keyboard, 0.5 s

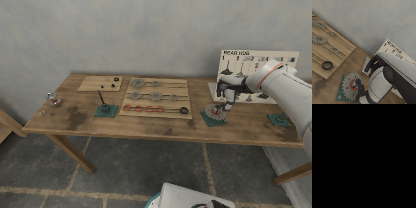R 320 476 470, 1 100 7, 7 -7 100, 31, tips 24 30 158, 23 104 162, 8 61 110, -14 57 94, -30 56 84. Base. Camera 604, 0 72 69, 100 0 0

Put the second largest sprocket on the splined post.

> z105 thumb -2 -39 10 index 10 35 8 middle 1 85 55
